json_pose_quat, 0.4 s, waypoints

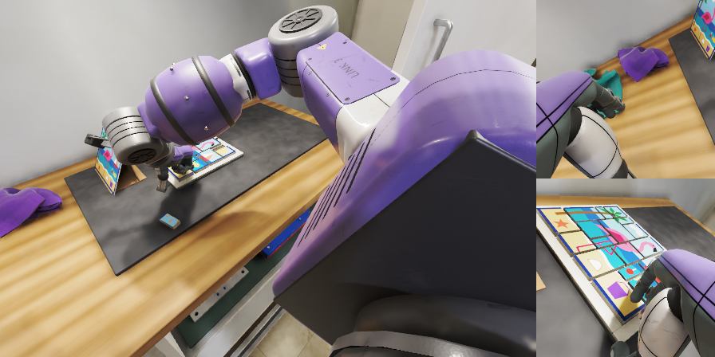R 571 -337 41, 18 2 -98, 28 -96 3, 31, tips 16 15 107, 16 78 107, 7 44 74, -10 40 66. L 484 -31 206, 0 0 -100, -100 0 0, 96, tips 15 12 123, 21 -106 124, 4 -106 125, -13 -107 122. Base. Head -61 40. Camera 158 -74 404, 38 -67 -64, -87 -49 0
{"right": {"position": [0.571, -0.337, 0.041], "rotation": [0.004, 0.986, 0.141, 0.092], "gripper": 0.031, "thumb": [0.016, 0.015, 0.107], "index": [0.016, 0.078, 0.107], "middle": [0.007, 0.044, 0.074], "ring": [-0.010, 0.040, 0.066]}, "left": {"position": [0.484, -0.031, 0.206], "rotation": [0.001, 0.707, -0.707, 0.000], "gripper": 0.096, "thumb": [0.015, 0.012, 0.123], "index": [0.021, -0.106, 0.124], "middle": [0.004, -0.106, 0.125], "ring": [-0.013, -0.107, 0.122]}, "base": [0.000, 0.000, 0.000], "head": [-1.059, 0.698]}

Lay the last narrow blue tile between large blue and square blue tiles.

{"right": {"position": [0.536, -0.291, 0.041], "rotation": [-0.026, 0.895, 0.436, 0.083], "index": [0.016, 0.078, 0.108], "middle": [0.007, 0.044, 0.075], "ring": [-0.010, 0.040, 0.065]}}
